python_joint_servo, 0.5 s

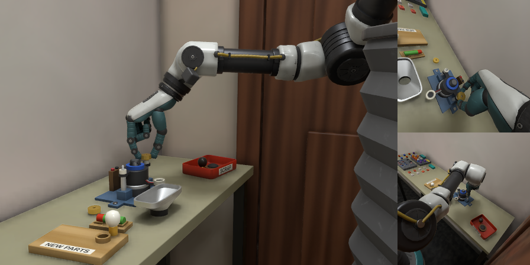R joints 2 41 90 47 -56 -10, 456 -453 81, 0 0 -100, 99 15 0, 9, tips 13 30 124, 17 62 126, 7 45 63, -10 43 56, -22 42 51. Torso joints 452. Base. Camera 349 397 284, -1 -98 -18, -100 1 0
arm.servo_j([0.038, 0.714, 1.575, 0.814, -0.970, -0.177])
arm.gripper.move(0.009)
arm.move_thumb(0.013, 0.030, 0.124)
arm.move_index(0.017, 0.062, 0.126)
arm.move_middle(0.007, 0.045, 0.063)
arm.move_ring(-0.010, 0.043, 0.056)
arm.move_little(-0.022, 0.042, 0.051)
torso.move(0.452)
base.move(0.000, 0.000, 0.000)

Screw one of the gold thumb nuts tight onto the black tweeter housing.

arm.servo_j([0.018, 0.577, 1.629, 0.327, -1.031, 0.409])
arm.gripper.move(0.000)
arm.move_thumb(0.020, 0.050, 0.118)
arm.move_index(0.019, 0.042, 0.117)
arm.move_ring(-0.010, 0.044, 0.056)
arm.move_little(-0.022, 0.042, 0.050)
